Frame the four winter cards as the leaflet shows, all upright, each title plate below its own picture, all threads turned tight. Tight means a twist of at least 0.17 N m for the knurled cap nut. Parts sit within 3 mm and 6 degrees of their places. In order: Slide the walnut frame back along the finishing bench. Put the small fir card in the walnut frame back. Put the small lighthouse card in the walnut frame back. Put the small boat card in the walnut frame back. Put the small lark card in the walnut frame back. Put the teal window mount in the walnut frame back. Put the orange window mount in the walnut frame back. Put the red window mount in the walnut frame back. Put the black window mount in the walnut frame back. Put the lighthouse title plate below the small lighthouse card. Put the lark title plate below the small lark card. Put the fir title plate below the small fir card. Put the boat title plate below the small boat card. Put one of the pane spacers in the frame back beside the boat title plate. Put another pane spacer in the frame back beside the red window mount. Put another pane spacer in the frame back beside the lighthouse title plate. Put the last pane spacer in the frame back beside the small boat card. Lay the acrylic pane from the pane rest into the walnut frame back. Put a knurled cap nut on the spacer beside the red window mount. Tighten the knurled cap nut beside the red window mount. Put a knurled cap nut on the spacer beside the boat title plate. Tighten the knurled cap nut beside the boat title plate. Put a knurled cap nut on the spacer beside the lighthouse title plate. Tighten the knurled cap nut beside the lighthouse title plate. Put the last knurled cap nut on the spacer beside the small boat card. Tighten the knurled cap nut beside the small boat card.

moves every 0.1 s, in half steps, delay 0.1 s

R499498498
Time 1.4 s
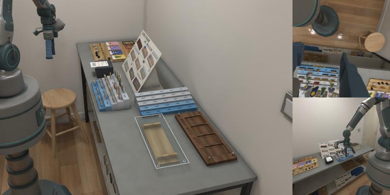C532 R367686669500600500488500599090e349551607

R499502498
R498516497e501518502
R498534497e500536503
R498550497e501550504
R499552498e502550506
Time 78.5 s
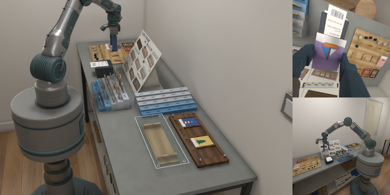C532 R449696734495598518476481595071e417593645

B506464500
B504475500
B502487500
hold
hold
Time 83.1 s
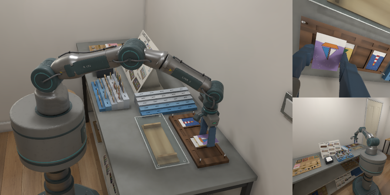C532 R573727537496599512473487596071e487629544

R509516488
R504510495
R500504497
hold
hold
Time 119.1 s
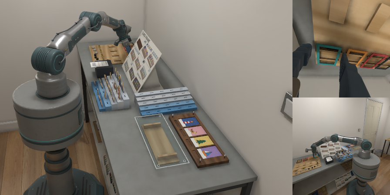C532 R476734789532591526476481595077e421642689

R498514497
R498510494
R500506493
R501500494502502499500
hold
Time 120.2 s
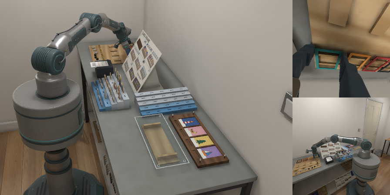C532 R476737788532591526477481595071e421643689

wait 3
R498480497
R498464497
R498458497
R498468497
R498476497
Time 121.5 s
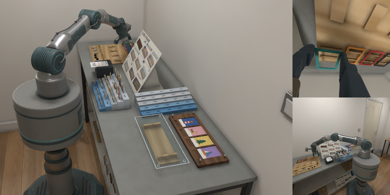C532 R476729788532591526477481595071e421638688

R477450500
R448418494
R424406483497498500500
R411398459
R418406435
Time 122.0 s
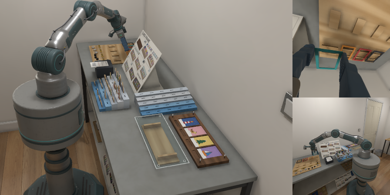C532 R465713787532591526476481595071e415625686

R433416405
R450426388497500500500
R467436374496500501500
R482446368
R497456361
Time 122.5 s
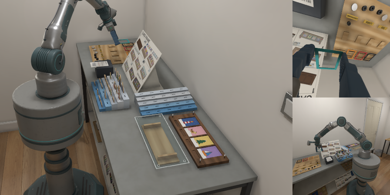C532 R452695762533591526476482595071e405593668

R506464360496500501500
R515470358
R523474359
R531480359
R536484359
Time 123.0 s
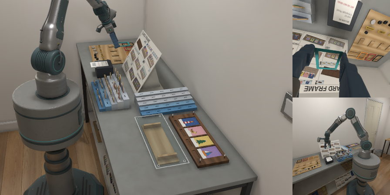C532 R455687727532591525475483595071e402574643

R540488361
R544490363
R550496364494500499500
R553498364
R557502366
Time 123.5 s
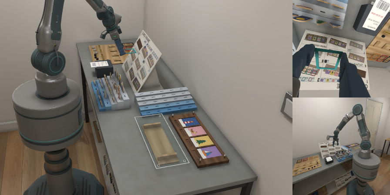C532 R467686694532592524475484595071e401566622

R559504367
R563506372
R566508372
R569512372
R571516373
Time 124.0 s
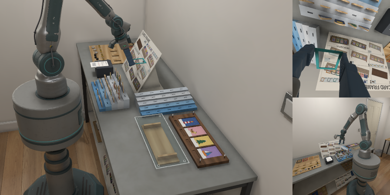C532 R482687662532592524475484595071e402564610

R573518374
R575522375
R578524378
R580528381496502498500
R582530383
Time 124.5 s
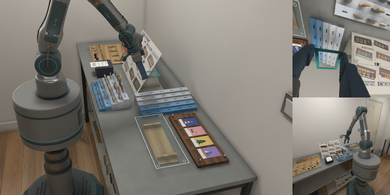C532 R501693632532592523475484595071e413566604

R581532385
R582536387
R585538390
R589542392
R590544397496500498500
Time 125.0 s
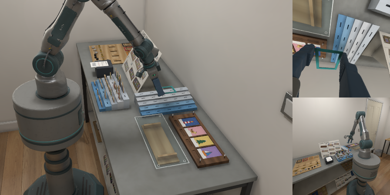C532 R522702604532592522475485596071e432574595

R589550399
R590552404
R590560407
R587562413
R575562430
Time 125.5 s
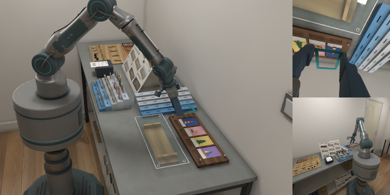C532 R545715580532592521475487596071e452590583

R558556448
R537546469
R523534480
R513520490
R506512495
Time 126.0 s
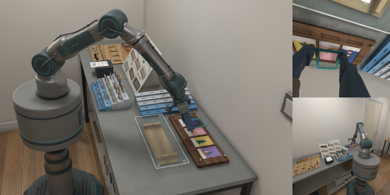C532 R557728570532592521475487596071e464607575

hold
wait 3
R498498501
R500498503
R498500504
R498498504
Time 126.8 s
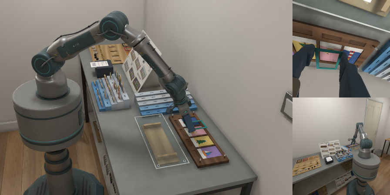C532 R557729570533592521475487596071e465608575

hold
hold
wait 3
R498512504
R501526504500498500500
R501530504
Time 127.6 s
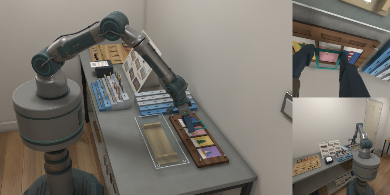C532 R557731570533592521475487596071e465608575

R500522503499498498500
R497514502
R497510502
hold
R498500501
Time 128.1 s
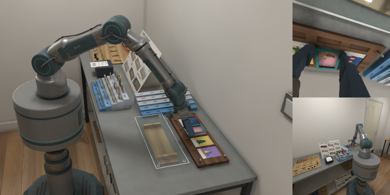C532 R558736571533592521474488596071e468612575

hold
hold
R498498501500500500503
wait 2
R497496502
R504496505
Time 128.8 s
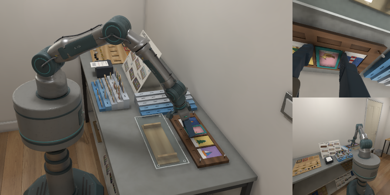C532 R558736571533592521474488596074e468613574

R514496509
R527498512
R532498513
R530496510
R523496507
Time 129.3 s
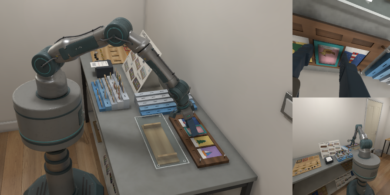C532 R563736572533592521474488596074e470616576

R518496507
R514496505
R510498503
R509496498
R506496495
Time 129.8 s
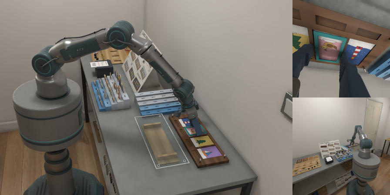C532 R568736574533592521474488596074e472619576

R505496494
R505488496
R502472499
R498460501
R497458502
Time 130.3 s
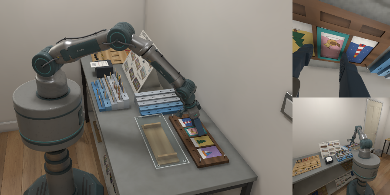C532 R569734572533592521474488596074e472619576

R497468502
R498478501
R498486501
hold
hold
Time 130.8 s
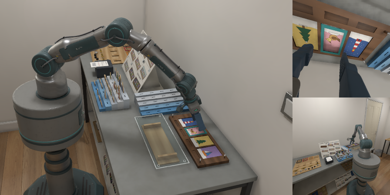C532 R569728572533592521474488596074e470616576

hold
R512500493497500500500
R531504484493500498500
R547508476490500497500
R553510474489500496500
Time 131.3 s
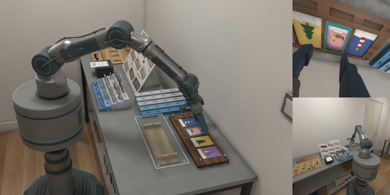C532 R575729569533593518474491596074e473621576

R543518480489500496500
R524526489
R509526496
R502520499
R498512501
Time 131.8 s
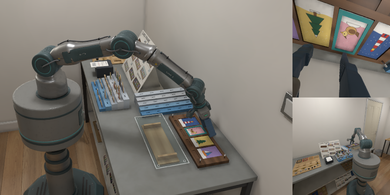C532 R582734566535593513473496596074e476629576

R495508504
R494504502
R493500500
R490502500
R490500500
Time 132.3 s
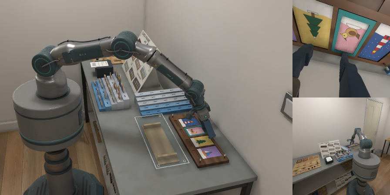C532 R581736566535593513473496596074e476630576

R493482500
R494468502
R482460509503500500500
R467464520507500502500
R458472524510500503500
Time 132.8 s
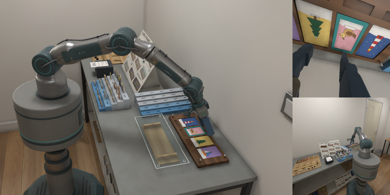C532 R578731567535593514474495596074e475626576

R458480524510500503500
R466488521507500502500
R475490517504500502500
R481494512504500502500
R488492507
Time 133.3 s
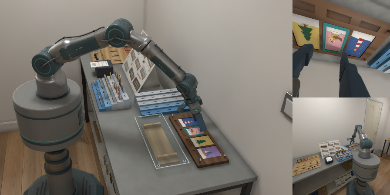C532 R570728572533592520474489596074e471617576

hold
hold
R497498502
hold
hold
hold
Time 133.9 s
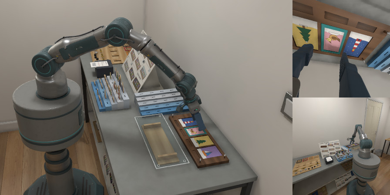C532 R569728572533592521474488596074e470615576

hold
B499508500
B497521500
B494537500
B492549500
B491558501
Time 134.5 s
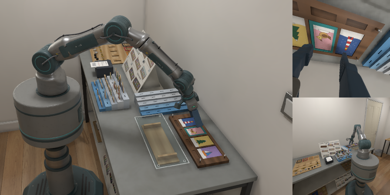C532 R567728582533592521474487596074e468615584

B491562501
B491562501
B491556500
B493546500
B495532500
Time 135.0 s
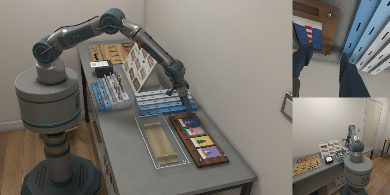C532 R558727611533592521474488596074e460615613

B498516501
hold
hold
hold
hold
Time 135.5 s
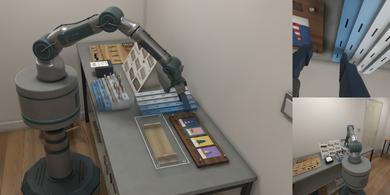C532 R557728617533592521474488596074e458615621

R486476505
R470456507500500500503
R441432515498500501500
R414424525499500506500
R395424540
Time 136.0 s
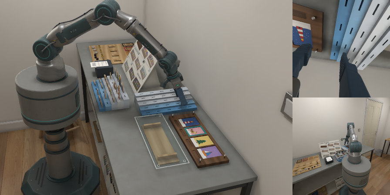C532 R547717619532592520474488596077e449602623

R386436549500498507500
R384446558499498508500
R385454567500498510500
R388460578500498510500
R391466585500498510500
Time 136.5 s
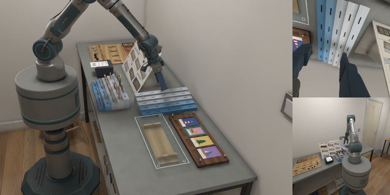C532 R522705632528594520474487596077e433584629

R395472593
R398476598500498507500
R402482602500498510500
R410486606500498510500
R416490611500500510500
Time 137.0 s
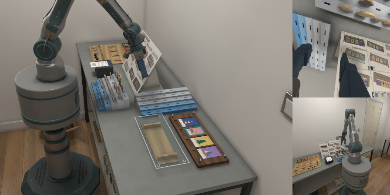C532 R494699658522596520474486596077e412570643

R420492616500498507500
R425496620500498507500
R429500622502498509500
R436504624502498509500
R443506626502498509500
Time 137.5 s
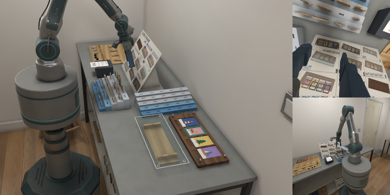C532 R478698684516597519475486596077e405567651

R448508630
R454510631502500506500
R457514631500498507500
R462516632502498509500
R467516635503498508500
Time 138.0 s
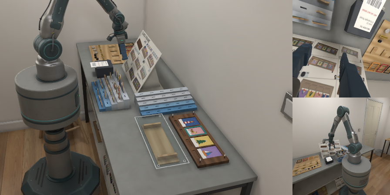C532 R466701716511598518475485596077e404570664

R473518636503500508500
R477520635502500506500
R482522635502498506500
R487524635502498506500
R492526634502498506500
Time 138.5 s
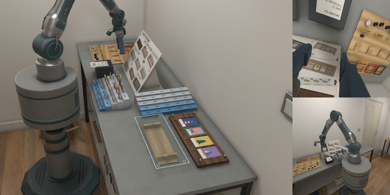C532 R460707750505598518475484595077e409578683

R497528635502500506500
R500530636502500506500
R507532635502500506500
R512536632502498506500
R517540628502498506500
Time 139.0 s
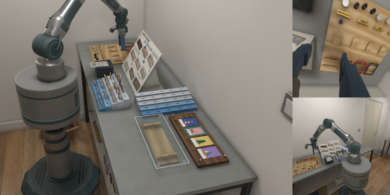C532 R460714784500599517476484596077e414596704

R519546621502498506500
R520548598504500505500
R517546572
R511536544
R507528525
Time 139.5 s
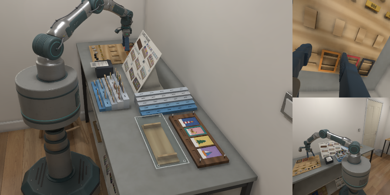C532 R465726808495598517476483595077e420624721

R504520512
R502512506
R498506501
hold
hold
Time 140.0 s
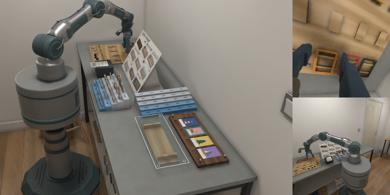C532 R465730811496598518476482595077e421632724

hold
hold
hold
R499496496
hold
hold
R498496497
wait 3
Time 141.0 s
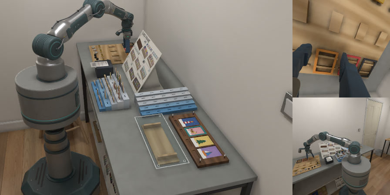C532 R465730811496598518476482595077e422632723

R498496497
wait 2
R500510497
R503522498
R503530498
R500524497
R498518497
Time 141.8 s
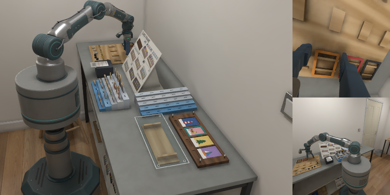C532 R466735811496598518476482595077e422635724

R498514497
R499510496
R499506496
hold
hold
